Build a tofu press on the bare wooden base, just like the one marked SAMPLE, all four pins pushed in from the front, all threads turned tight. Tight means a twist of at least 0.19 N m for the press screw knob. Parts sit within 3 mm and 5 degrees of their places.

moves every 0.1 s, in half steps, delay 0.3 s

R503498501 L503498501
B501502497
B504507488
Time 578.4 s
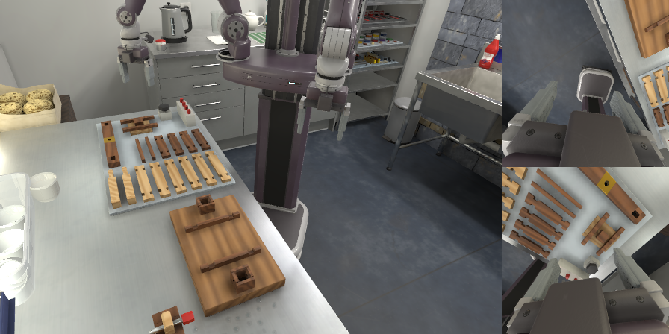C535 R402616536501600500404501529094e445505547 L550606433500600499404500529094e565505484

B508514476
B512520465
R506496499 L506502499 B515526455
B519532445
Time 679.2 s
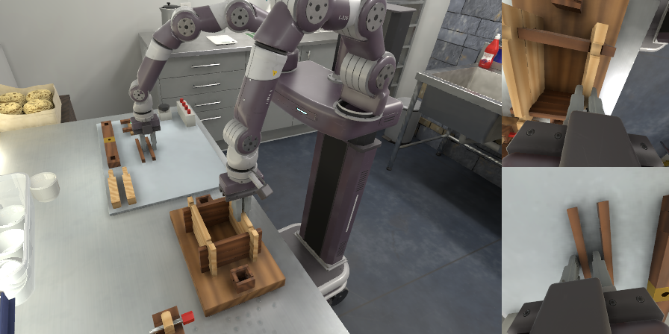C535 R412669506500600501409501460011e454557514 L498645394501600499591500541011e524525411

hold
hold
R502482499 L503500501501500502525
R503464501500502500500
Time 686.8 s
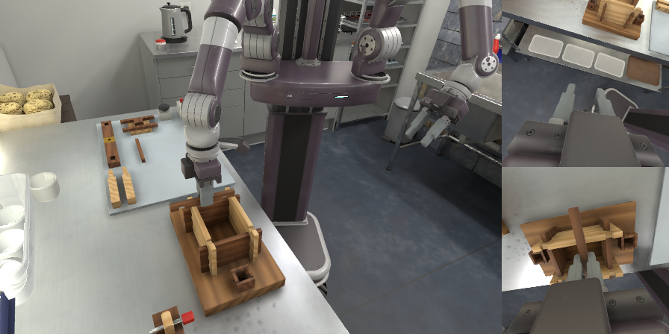C535 R481632388499600501460499591011e494530440 L612605426443575466450501586036e625505479

R545514455
R531508471
R516504488
R503500498
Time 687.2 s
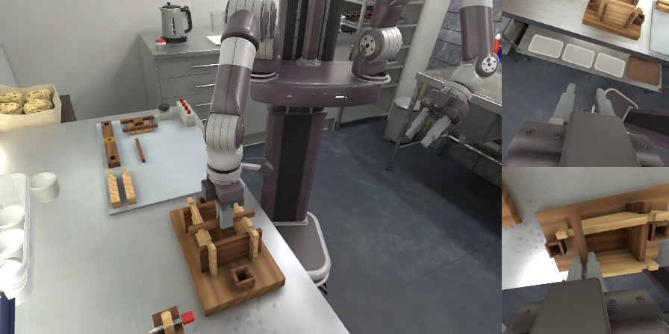C535 R493636376500600500460500591011e500540434 L612605426443575466450501586036e625505479

hold
hold
R500504504
R503510508502500499500
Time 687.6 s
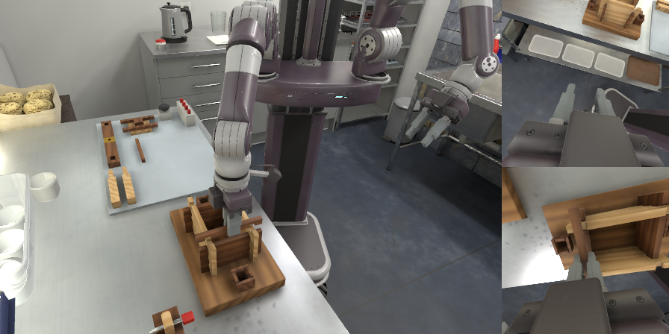C535 R495637374501600499460501591011e501542433 L612605426443575466450501587036e625505479

R505516511504500500500
R505518511
R504520507
R502520503
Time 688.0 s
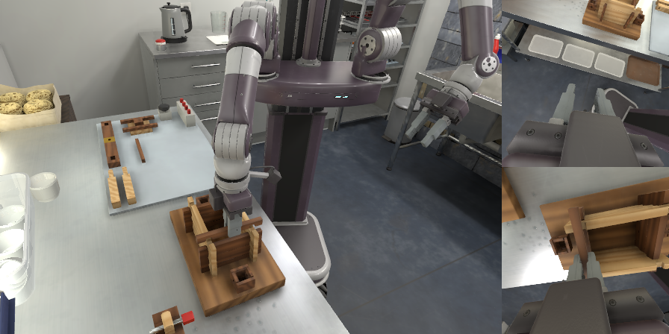C535 R495639375501600501460500591011e501543433 L612605426443575466450500587036e625505479

R499518503
R498516501
hold
hold
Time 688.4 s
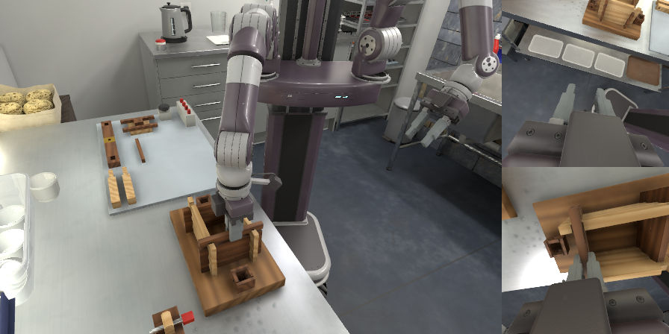C535 R496643376501600501460499591011e502546432 L612605426443575466450500587036e625505479

R499500503
hold
R501500502500500500515
hold
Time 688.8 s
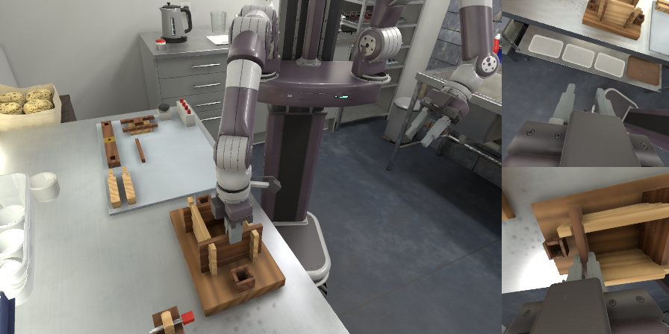C535 R496645376501600501460500591011e501547432 L612605426443575466450500587036e625505479

hold
R499498503
R499496503
R499486503
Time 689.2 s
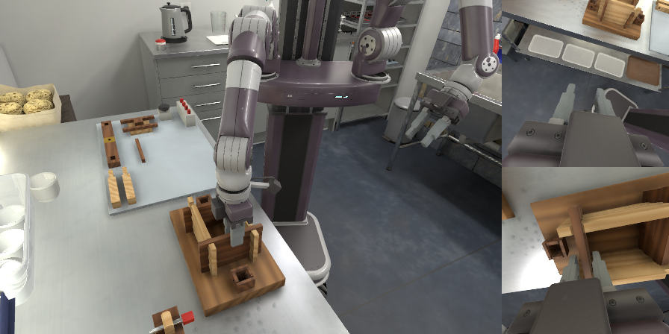C535 R496645376501600501460499591026e502547432 L612605426443575466450500587036e625505479

R499474503
R498460501
R495452508500502500500
R476452536500512500500
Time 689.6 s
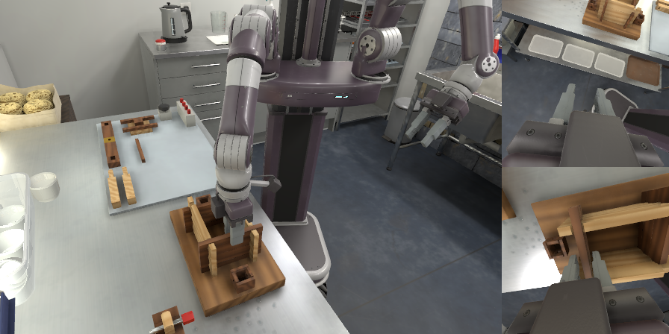C535 R496642376501600501460500591026e502545432 L612605426443575466450500587036e625505479

R451462568500524500500
R438478586500530500500
R435492592500532500500
R435502592502532499500
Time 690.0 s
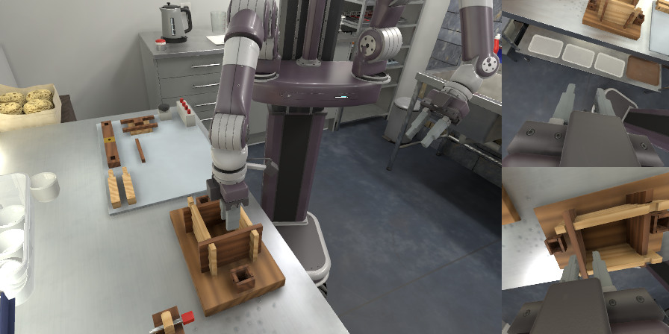C535 R490633383501600500468500595026e499533438 L612605426442575466450500587036e625505479

R436508590502532499500
R436514590501532502500
R435516592501532502500
R437518591501532502500
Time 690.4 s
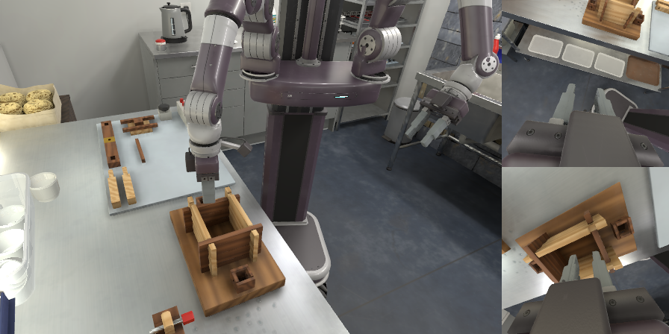C535 R476633402502600500491501600026e490524447 L612605426443575466450500587036e625505479

R437522591503532501500
R437524591502532499500
R434524591500532500500
R436526590501532502500
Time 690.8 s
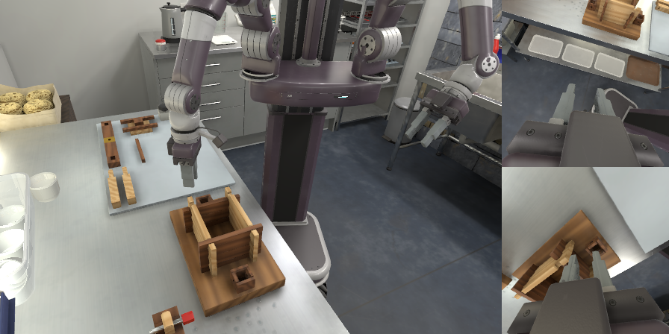C535 R463637421501600500515500599026e481522455 L612605426443575466450500587036e625505479

R437526589501532502500
R437526589501532502500
R437526591501532502500
R437528591501532502500
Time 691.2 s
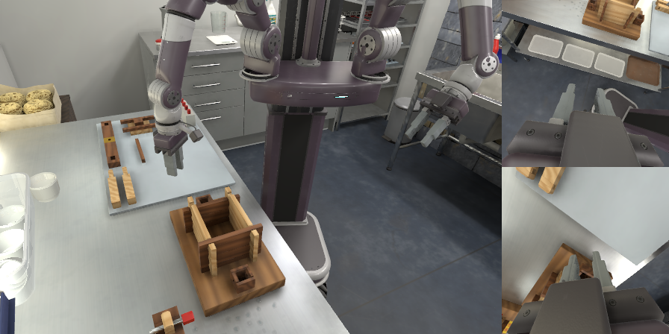C535 R449643439501600499538500592026e470523464 L612605426443575466450500587036e625505479

R436528590501532502500
R436528590501532502500
R438528590503530501500
R438528590503530501500
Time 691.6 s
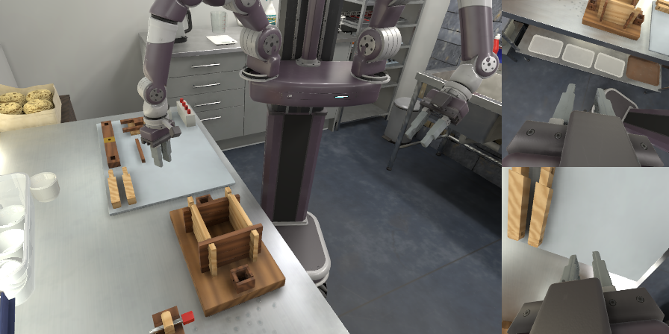C535 R435649458501600499559500581026e458527474 L612605426443575466450500587036e625505479

R438528590502532503500
R436528590502532503500
R437528589501532502500
R442528585501530502500
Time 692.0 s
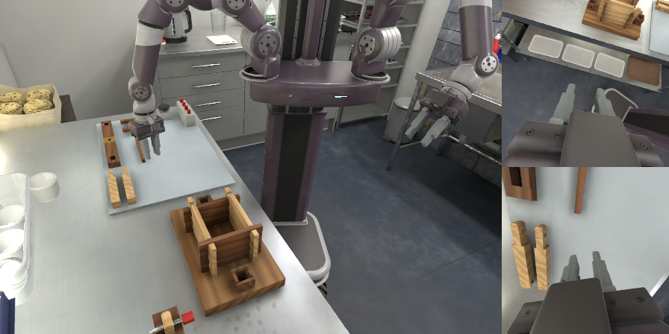C535 R421655476501600499576500565026e448534487 L612605426443575466450501587036e625505479

R447526578501528502500
R459522563503522501500
R471516544503514501500
R486508523501508502500
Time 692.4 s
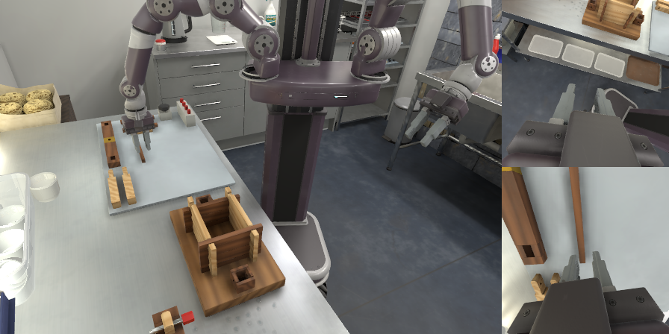C535 R408661494501600499588500547026e441542499 L612605426443575466450501587036e625505479

R495500508
R501498502501500502500
hold
hold
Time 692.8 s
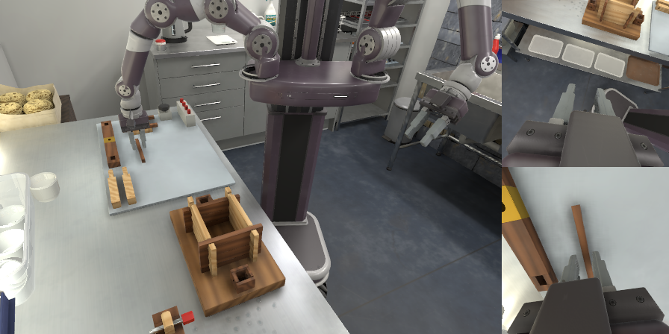C535 R404663500501600500592500540026e439545503 L612605426443575466450501587036e625505479

hold
hold
R502498499
hold
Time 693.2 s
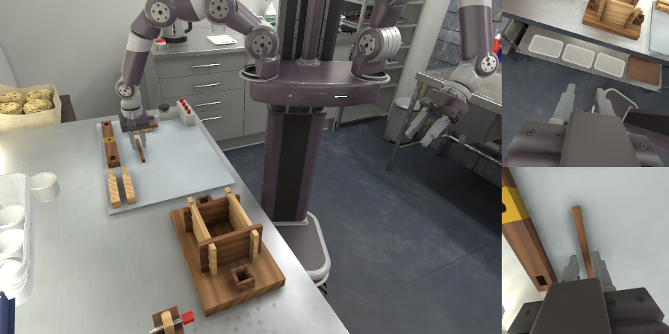C535 R404663500500600500591500540026e439546503 L611605426443575466450501587036e625505479

hold
R503496501
hold
R503498501
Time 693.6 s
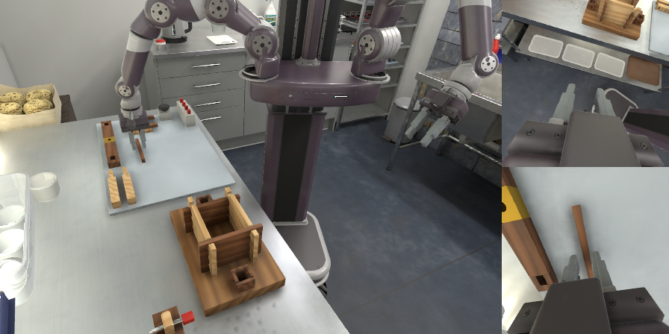C535 R404663499500600500591500540026e439546503 L612605426443575466450501587036e625505479

R503502501
R504508502
R503514505
R502522503
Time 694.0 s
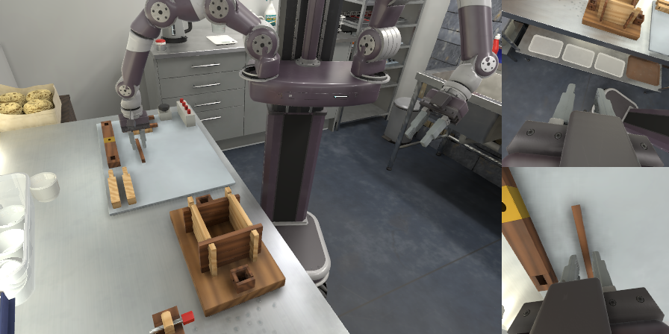C535 R404664499500600500591500540026e439546503 L612605426443575466450501587036e625505479

R501522502497500499500
R503516501
R503508501
hold
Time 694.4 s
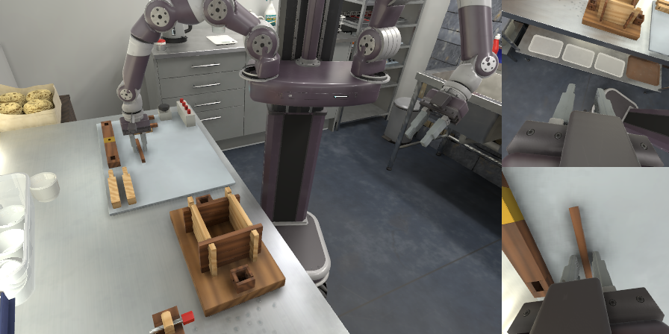C535 R405668500501600499591499540026e438550503 L612605426443575466450501587036e625505479

hold
hold
R501500502501500502474
hold
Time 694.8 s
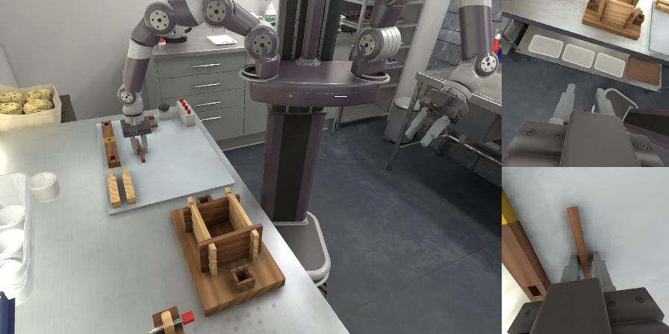C535 R405669500501600499591500541026e438551503 L612605426443575466450501587036e625505479

R500500500500500500500
hold
hold
hold
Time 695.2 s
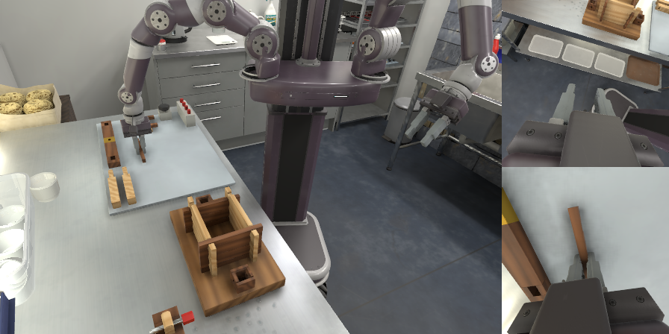C535 R405669500501600500592500540011e438551503 L612605426443575466450501587036e625505479

hold
R502486499
R503470501
R501454502
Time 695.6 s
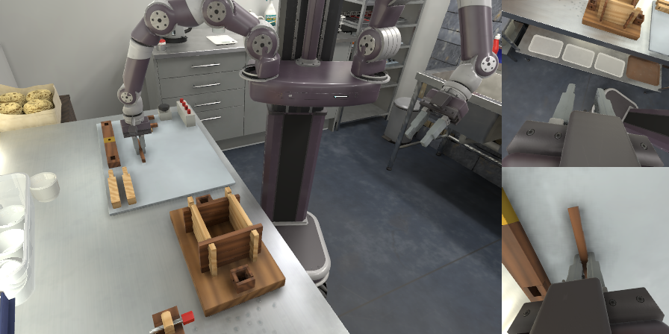C535 R405669500501600500592500540011e438551503 L612605426443575466450501587036e625505479

R505442497500498500500
R528438469500484500500
R552442439500470500500
R566452424501464497500
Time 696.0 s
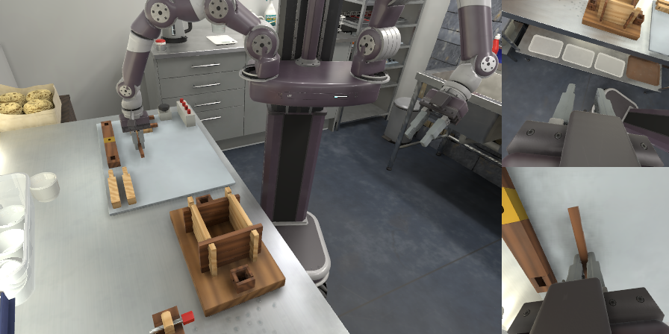C535 R405661500500600499591500541011e440543503 L611605426443575466450501587036e625505479

R569460417501460497500
R572468415499460498500
R572472415499458498500
R572474415498458497500
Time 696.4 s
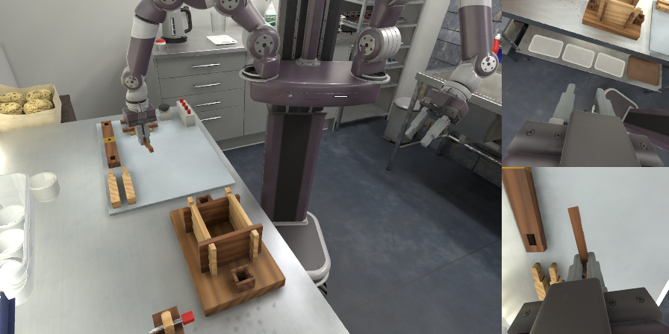C535 R417650485500600500578500562011e448530493 L612605426443575466450501586036e625505479

R574474414498458497500
R574476414499458498500
R572476415499458498500
R572476415499458498500
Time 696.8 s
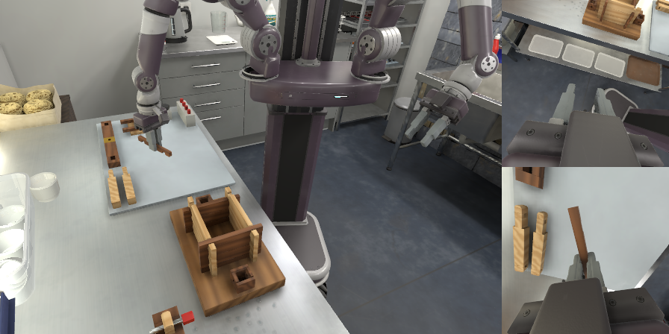C535 R433644467501600500555499583011e458523481 L612605426443575466450501586036e625505479

R572478415499458498500
R574478414499458498500
R574478414498458497500
R573480412498458497500
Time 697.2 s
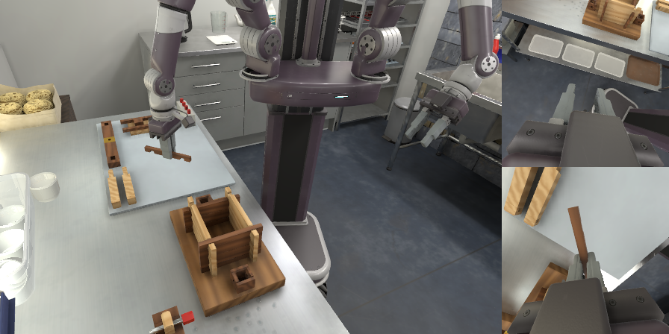C535 R448639449500600501527499596011e470519469 L612605426443575466450501586036e625505479

R573482412499458498500
R572488415499458498500
R571494413499460498500
R569502414497462499500
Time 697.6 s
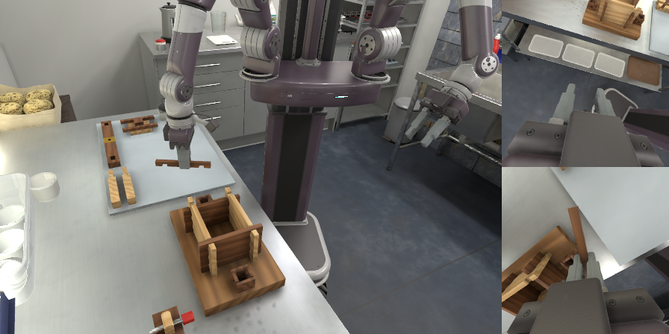C535 R463635430501600501496499600011e481518460 L612605426443575466450501586036e625505479

R563508423497464499500
R548512442497472499500
R533510458497482499500
R518506479500490500500
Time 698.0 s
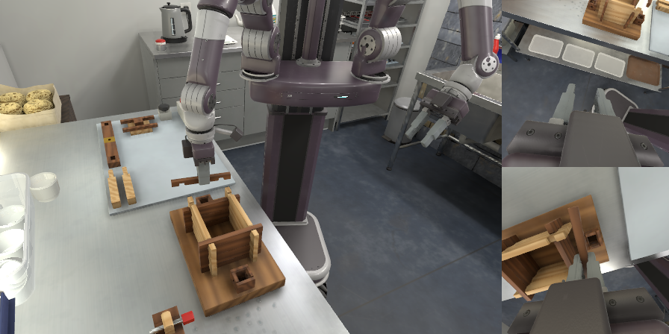C535 R478636413500600502468499595011e491522450 L612605426443575466450501586036e625505479

hold
hold
hold
hold
